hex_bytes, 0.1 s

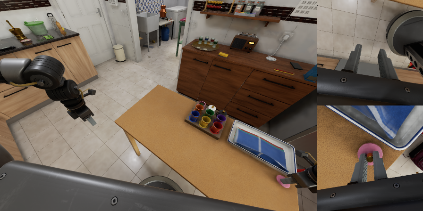R 601 608 55, 0 100 0, 99 0 14, 13. L -350 469 297, 0 100 0, 78 -1 -62, 34. Base. Camera 636, 0 76 65, 100 0 0

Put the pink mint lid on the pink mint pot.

8008017B7800800800EE2800800800800800800B1D800800800
